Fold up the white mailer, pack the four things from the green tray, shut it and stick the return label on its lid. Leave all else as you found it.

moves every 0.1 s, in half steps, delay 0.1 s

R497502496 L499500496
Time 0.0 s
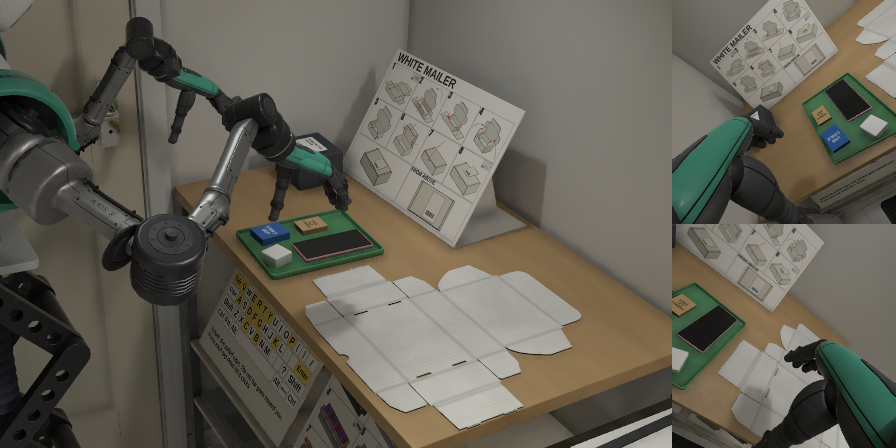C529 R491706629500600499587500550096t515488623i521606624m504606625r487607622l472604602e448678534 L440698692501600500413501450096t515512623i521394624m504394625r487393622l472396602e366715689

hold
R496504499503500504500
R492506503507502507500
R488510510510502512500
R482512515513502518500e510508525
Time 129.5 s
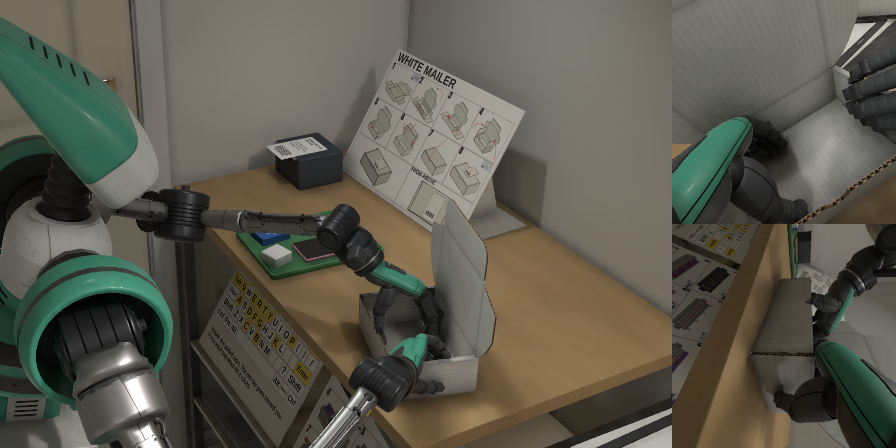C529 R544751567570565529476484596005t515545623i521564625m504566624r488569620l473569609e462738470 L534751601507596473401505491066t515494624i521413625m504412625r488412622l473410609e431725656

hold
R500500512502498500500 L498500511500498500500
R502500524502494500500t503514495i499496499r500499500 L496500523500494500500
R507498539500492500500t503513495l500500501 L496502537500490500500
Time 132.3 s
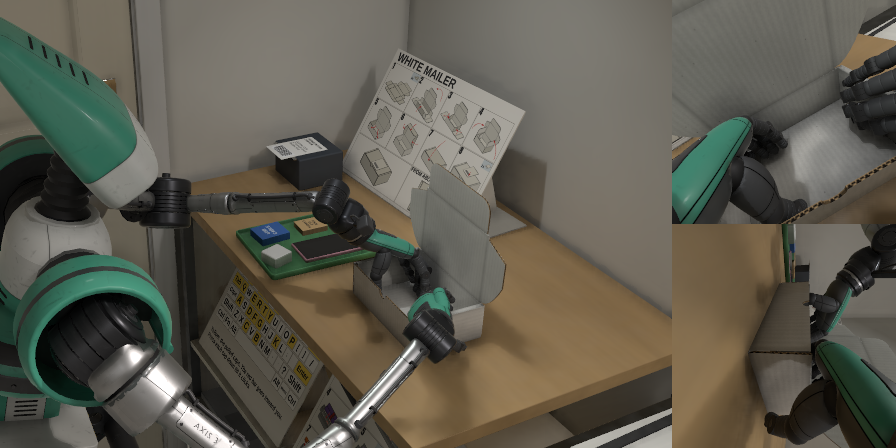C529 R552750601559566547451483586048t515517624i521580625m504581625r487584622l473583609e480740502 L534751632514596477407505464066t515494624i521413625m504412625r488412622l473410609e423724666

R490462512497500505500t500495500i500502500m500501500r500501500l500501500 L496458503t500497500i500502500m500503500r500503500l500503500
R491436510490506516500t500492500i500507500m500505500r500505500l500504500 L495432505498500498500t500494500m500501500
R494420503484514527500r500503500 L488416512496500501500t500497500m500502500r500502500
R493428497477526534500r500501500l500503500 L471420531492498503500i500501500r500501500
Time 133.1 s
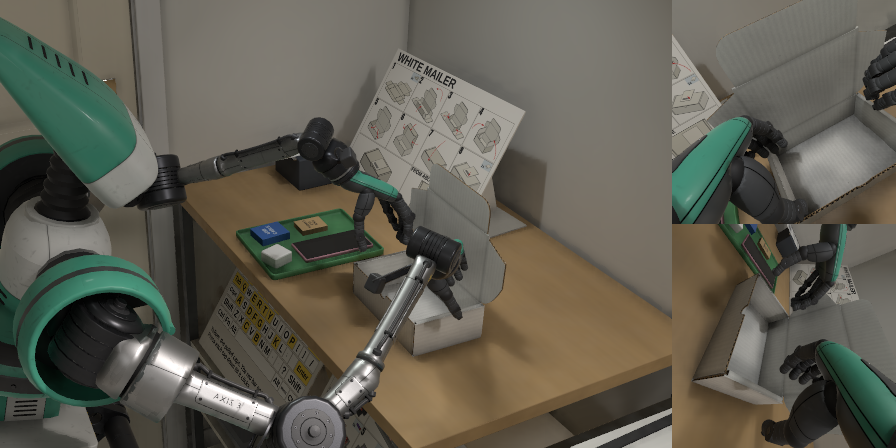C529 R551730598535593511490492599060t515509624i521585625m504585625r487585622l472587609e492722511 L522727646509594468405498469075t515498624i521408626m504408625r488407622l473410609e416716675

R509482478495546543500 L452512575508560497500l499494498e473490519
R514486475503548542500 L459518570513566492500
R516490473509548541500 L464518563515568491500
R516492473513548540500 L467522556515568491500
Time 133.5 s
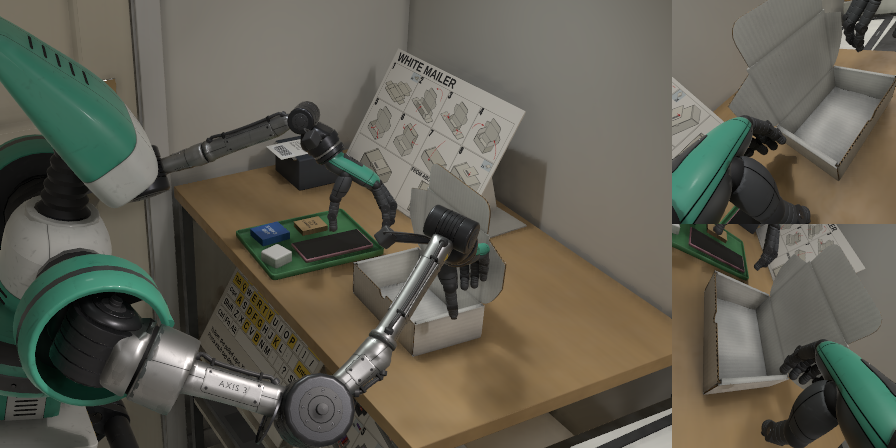C529 R553727592506600504528495596060t515509624i521585625m504585625r487585622l472587609e494718513 L513730661498597475401503516080t515501624i521406625m504405625r488405622l472404607e409715679

R516492473513548540500 L471522554516568489500
R514494473515548540500 L470524552516568489500
R514494473515548540500 L470524552517568491500
R516494473515548540500 L470522552516566489500
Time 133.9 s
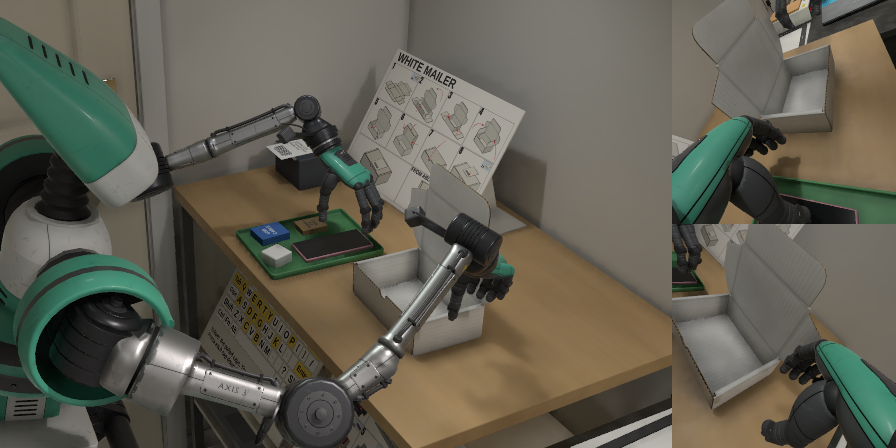C529 R555725587482597515558498581060t515509624i521585625m504585625r487585622l472587609e494718512 L507734672496599486419505558080t515501624i521406625m504405625r488405622l472404607e411714678

R516494473515548538500 L470522548516564489500
R510496476511538531500 L474520539515554491500
R505498483508526523500 L481514530511540494500
R501500494504514512500 L489506516506520497500
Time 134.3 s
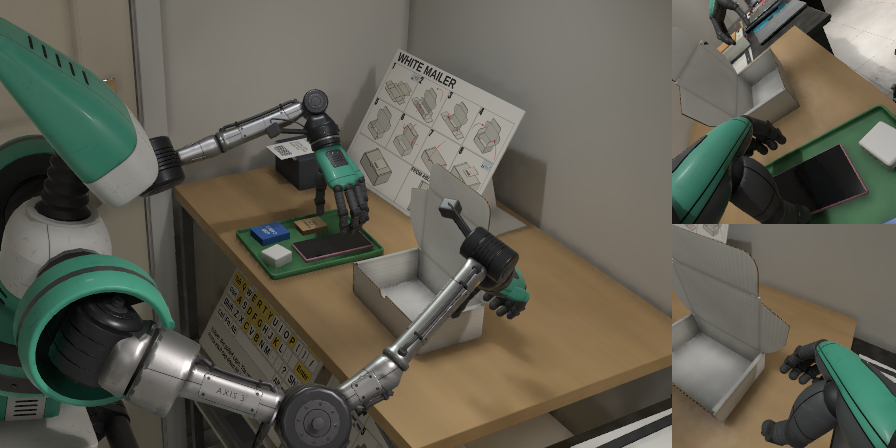C529 R558724582465588533580509559060t515509624i521585625m504585625r487585622l472587609e494719510 L502738682500600498451501587080t515501624i521406625m504405625r488405622l472404607e416710676

L493504505502506500500
hold
R494498501500500500500
hold
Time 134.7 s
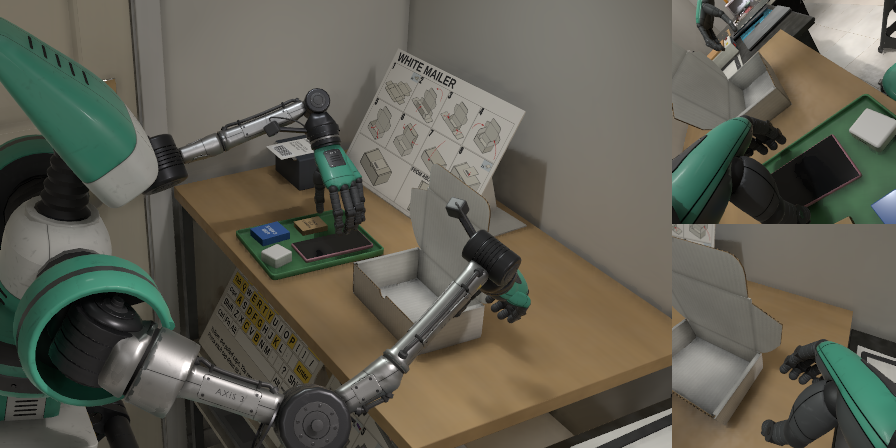C529 R559724582464586535582511556060t515509624i521585625m504585625r487585622l472587609e494719510 L502739683500600500456500590080t515501624i521406625m504405625r488405622l472404607e418709676

hold
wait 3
R494498501 L494500501
hold
hold
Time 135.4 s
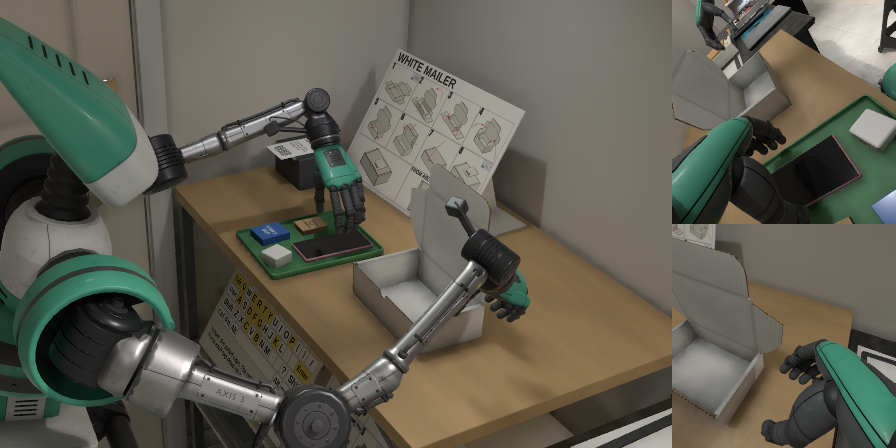C529 R558723582464586535582512556060t515509624i521585625m504585625r487585622l472587609e494719510 L502739683500600500456500590080t515501624i521406625m504405625r488405622l472404607e418709676

hold
L496520501i500499500m500499500r500499500
L494536503
L492544503
R496500503 L494542501
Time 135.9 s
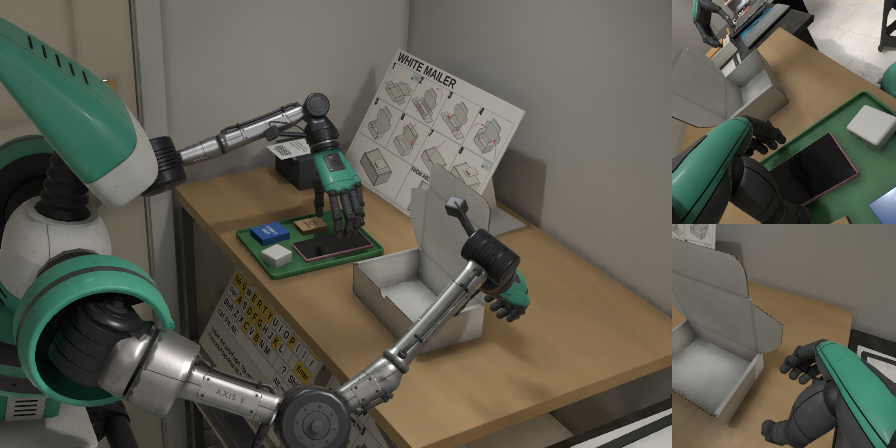C529 R558723582464586535582512556060t515509624i521585625m504585625r487585622l472587609e494719510 L501743683500600500456500590081t515501624i521405625m504405625r488404622l472404607e417711676

L496536501
L496530501
L496522501
L496516499
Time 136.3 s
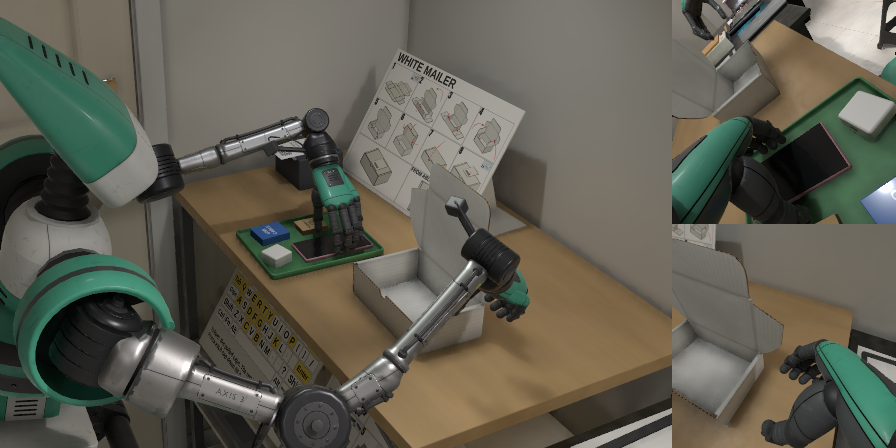C529 R558723582464586535582512556060t515509624i521585625m504585625r487585622l472587609e494719510 L501751684500600500456500590081t515501624i521405625m504405625r488404622l472404607e416714675

L496510501
hold
hold
L496506501
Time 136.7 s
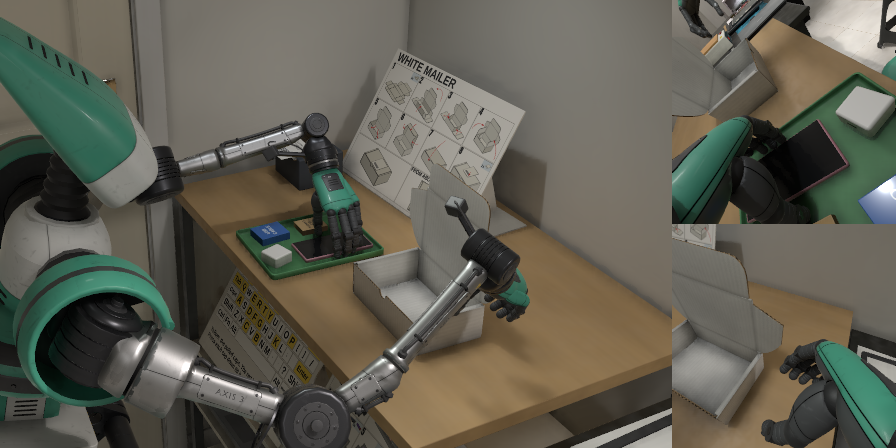C529 R558723582464586535582511556060t515509624i521585625m504585625r487585622l472587609e494719510 L501752683500600500456500590082t515501624i521404625m504404625r488404622l472404607e416714675

L496510501i500501500m499502500
Lm499502501
hold
Lt500500501
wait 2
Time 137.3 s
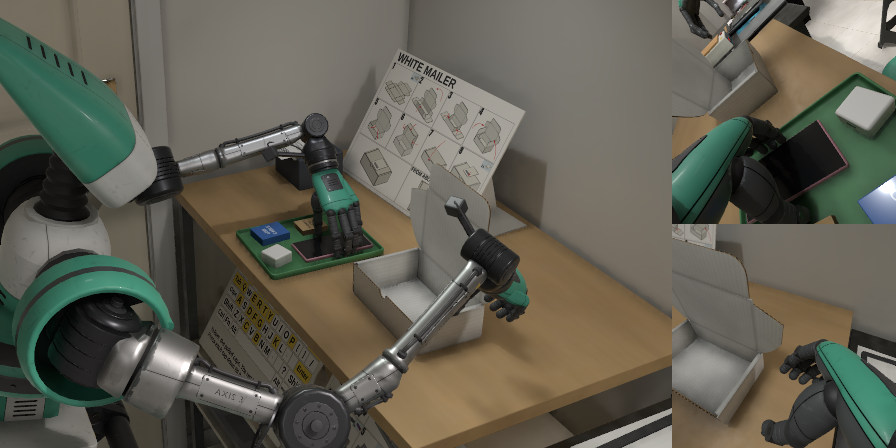C529 R558723582464586536582511556060t515509624i521585625m504585625r487585622l472587609e494719510 L501752683501600499456501590082t515502624i521405625m504404625r488404622l472404607e416714675

L496508503t501500500
L496506503i500503500m500503500r500503500l500502501
Lt500494499i500509500m500509500r500508500l500507503
Lt500490500i500501500m500512500r500512500l500511502
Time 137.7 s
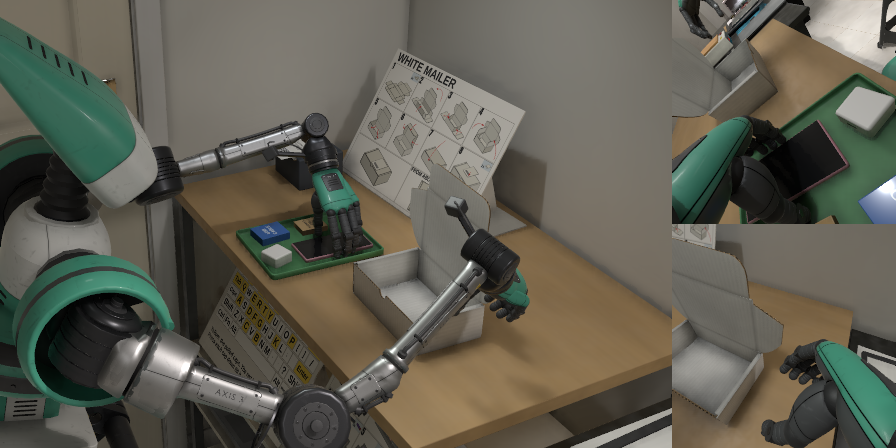C529 R558723582464586535582512556060t515509624i521585625m504585625r487585622l472587609e494719510 L501752683501600499456501590079t515501625i521408625m504405625r488407622l472407608e416714675

Lt500489500i500498500m500512500r500511500l500510502
Lt500498500i500502500m500500501r499500500l500502500
Lt500493500i500508500m500499500r500501500
L496504501t500491500i500509500
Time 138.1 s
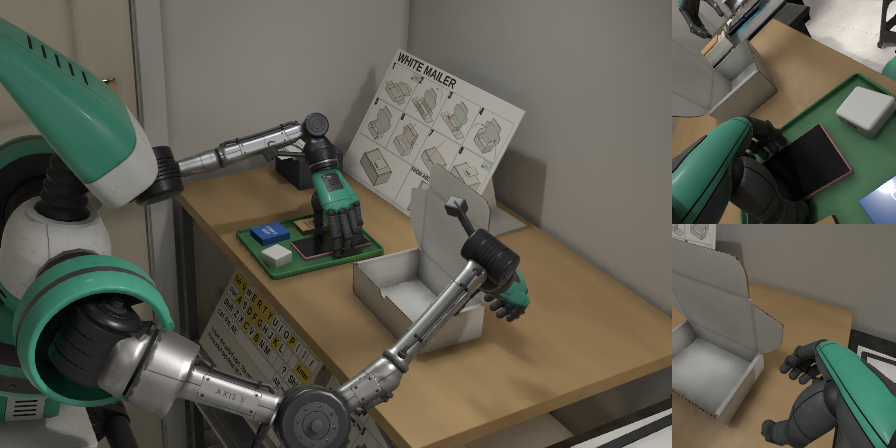C529 R558723582464586535582511556060t515509624i521585625m504585625r487585622l472587609e494719510 L501752684501600500456501590070t515496624i521411625m504411625r487412622l473414609e416714675

L496494501t501489500i500507500m500503500l500501500
L498480500t501488500i500508500m500504500l500502500
L498462498t501487500i500509500m500505500l500502500e514476500
L496454499t500485500i500510500
